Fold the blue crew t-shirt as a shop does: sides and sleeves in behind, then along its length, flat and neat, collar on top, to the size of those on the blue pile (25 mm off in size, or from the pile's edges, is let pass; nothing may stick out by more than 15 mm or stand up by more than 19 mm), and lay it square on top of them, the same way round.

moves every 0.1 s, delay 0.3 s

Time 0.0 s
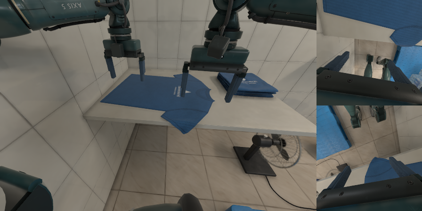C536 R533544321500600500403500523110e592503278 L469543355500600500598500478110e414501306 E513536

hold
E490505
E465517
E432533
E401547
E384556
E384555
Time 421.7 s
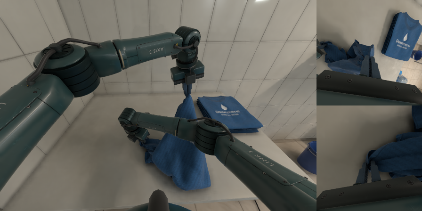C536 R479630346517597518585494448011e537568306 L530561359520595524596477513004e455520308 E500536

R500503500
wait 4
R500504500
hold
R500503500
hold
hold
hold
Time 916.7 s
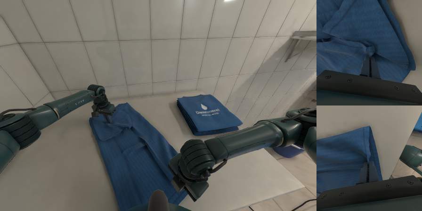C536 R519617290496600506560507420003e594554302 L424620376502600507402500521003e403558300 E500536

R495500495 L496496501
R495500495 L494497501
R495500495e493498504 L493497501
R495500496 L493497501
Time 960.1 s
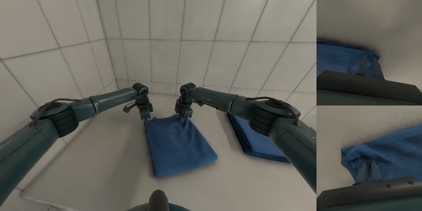C536 R534620375496600506525507403013e575553309 L481617370507599509475493597015e428556310 E500536

R508500507 L500506500
R509500508 L500506500
R508500508501500500500 L499505500
R508500507 L499505500
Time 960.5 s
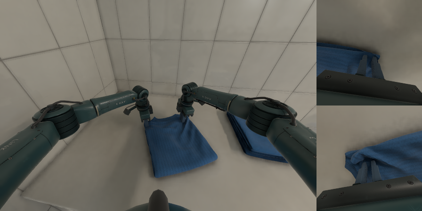C536 R537620378497600507525507403013e574553310 L481620370507599509475493597015e428557310 E500536

R508500507501500499500 L500505500
R507501508501501499500 L500504500
R507501508 L500503500
R507500507501500499500
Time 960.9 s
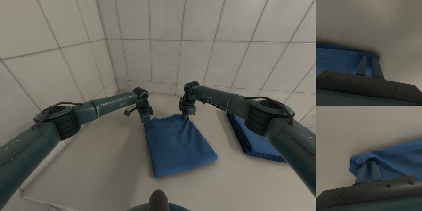C536 R540620381497600508525508403013e573553310 L481622370507599509475493597015e428558309 E500536

R508500507502500499500
R508500507502500499500
R508501507502500499500
R506501507 L500501500
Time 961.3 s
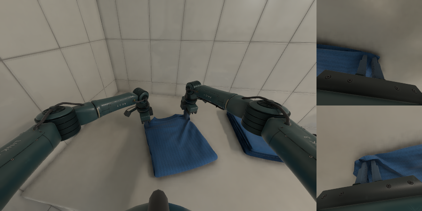C536 R543620384499600509524509403013e571553310 L481622370507599509475493597015e428558309 E500536

R506500507501500499500 L500500500
R506499507502500499500 L500497500
R507498507502501499500 L499494500
R507496506501501499500 L500492500
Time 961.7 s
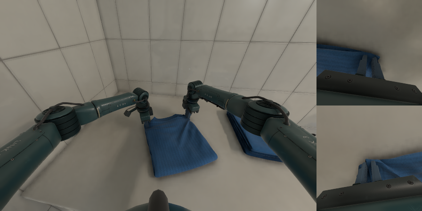C536 R547620387500599512524511404013e570554311 L481622370507599509475493597015e428558310 E500536

R504494505501500499500 L500491500
R502493502 L500489500
R501492500 L500489500
R501491500 L501488499
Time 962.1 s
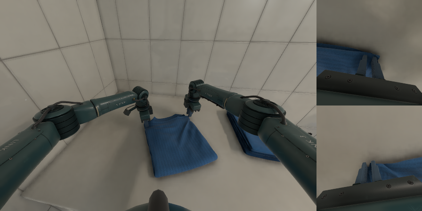C536 R549619390501599514524513404013e568553311 L481619370507599508475493597015e428557310 E500536

R501489500 L501487498
R501487499 L502485498
R500486498 L502484498
R499485498 L502483498
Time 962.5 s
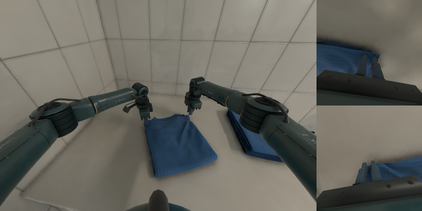C536 R550615390502599514524513404013e570551311 L481614370507599509475493597015e427554310 E500536

R499485497 L501482497
R498483495499500500500 L502481497
R497481493498500500500 L502480496
R496480492497500501500 L503478496
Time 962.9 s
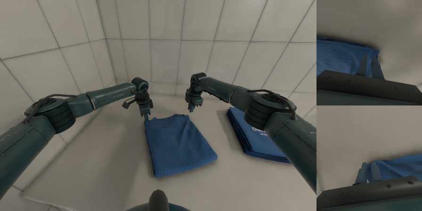C536 R550609389502599514524514404013e573547311 L482607369507599509475493597015e426551310 E500536

R496481492 L502479496
R497488495 L501487498
R499496498499500500500
hold
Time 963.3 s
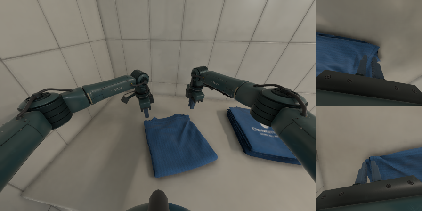C536 R548600386501599511524511404013e575543310 L483598367507599509475493597015e425546310 E500536

L501501500
hold
hold
R502497499501500500540 L502499501500502500540
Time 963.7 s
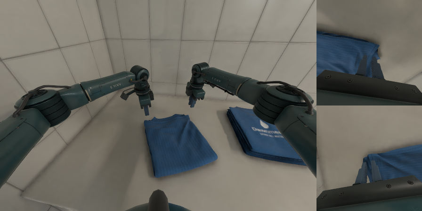C536 R548598385501599510524510403013e575542310 L483596366507599509475493597015e425546310 E500536

R505494497501500500540 L504498501499505501540
R508491496501501500540 L505498501499506501540
R508491496502501501540 L505498502499506502540
R509489496502501501540 L506498502499507502540
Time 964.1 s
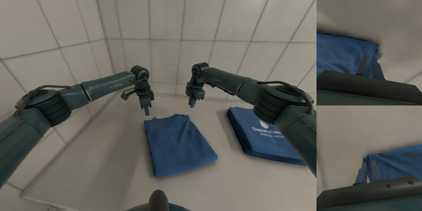C536 R549598385501599511524511404021e578542309 L484596367507599508478494597024e427545311 E500536

R511488495502501500540 L507498502499508502540
R511488494502501500540 L508498502499509502540
R512488493502501500540 L508498502499510502540
R514486493502502501540 L509498501499511502536
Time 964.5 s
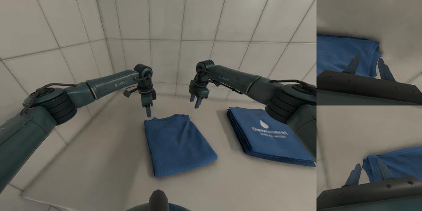C536 R552593383500599514522514404057e584540307 L486595367505600506488495599060e431545312 E500536

R515486492502502501500 L509498501499511503500
R515487491502501500500 L510499501499511503500
R516487491503501500500 L511499501500512502500
R517487491503502501500 L510499500500513502500
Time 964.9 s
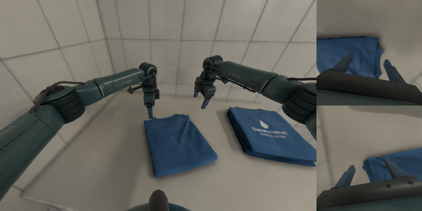C536 R558587380500598517520517404093e593537303 L490594368502600503504497600096e438543312 E500536

R517488490503502501500 L510499500500513503500
R518490489503502501500e519492486 L511500500500513503500
R519491489503502501500e519495485 L511500499500513503500
R519493489503502500500e519498483 L511500498500514502500
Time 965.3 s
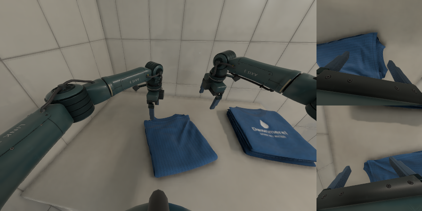C536 R565582376500598522518522404110e602535298 L495593368499600502523498597110e445542312 E500536

R519495488503502500500e519500482 L511500498501514502500
R520495488503502500500 L511501497501515502500
R521496487503503500500 L512502496501515502500
R521497487504504500500 L513503494501515502500
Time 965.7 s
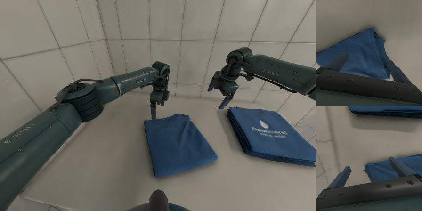C536 R573578371500596527515527405110e610534290 L499593368495600503543499591110e451542312 E500536

R521497487504503500500 L512504493502516503500
R520496487503503500500 L512505492502516502500
R520497487503503500500 L512506492502515502500
R520497487504503500500 L511507492502515502500
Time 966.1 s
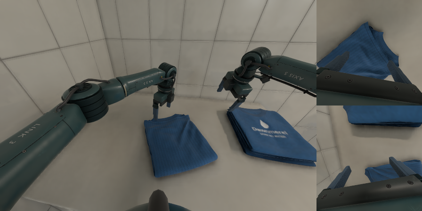C536 R583576365501595532510532406110e618535281 L505594366493600506562500578110e454542311 E500536

R521497486504503500500 L511508492502515501500
R521497486503503500500 L509508492502514501500
R520498486503503500500 L508508493502513501500
R519498487503503500500 L508509494502512501500
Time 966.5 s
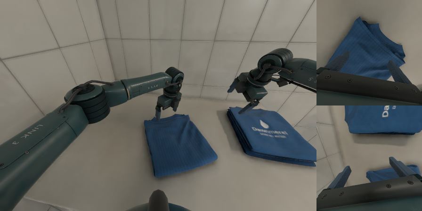C536 R591575359503593538506537407110e624536272 L510597362491599512579500561110e454543311 E500536

R519499487503503500500 L507510494501511501500
R518499487503502500500 L506510495501509501500
R518499487503502500500 L505510496501508500500
R517499488502503500500 L504511496501508500500
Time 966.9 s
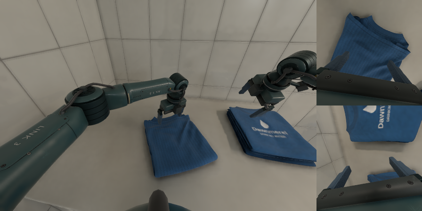C536 R600574353505591542502542409110e629538262 L513601359492598516590500545110e454545311 E500536

R515499489502502500500 L503513497501507500500
R514499490502502500500 L502516498501506500500
R514500490502502500500 L502518498501505500500
R513500491502502500500 L502519498501504500500
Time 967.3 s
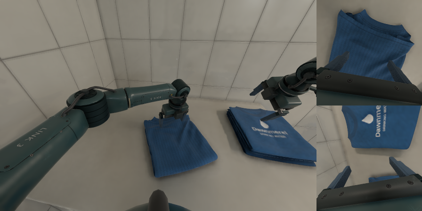C536 R608573348506589545498546411110e632539254 L515606358494598518594500533110e453547311 E500536

R511500491502502500500 L502518499500503500500
R509500493 L501516499500503500500
R508500494501501500500 L500512499501502500500
L500507499
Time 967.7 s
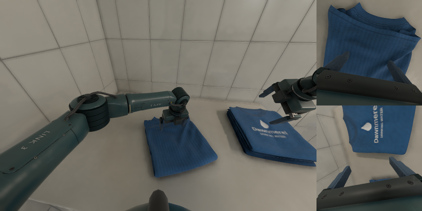C536 R614573343508587548496549413110e633540247 L516614357495598520597500526110e454551311 E500536

L500502500
hold
hold
L500501500
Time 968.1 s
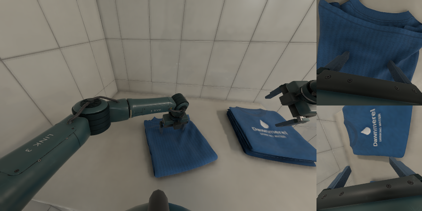C536 R616573341508587549495550413110e633541244 L517618357495598521597500524110e454553311 E500536

L500504500
L500509500
L500510501
L500509501
L500507500
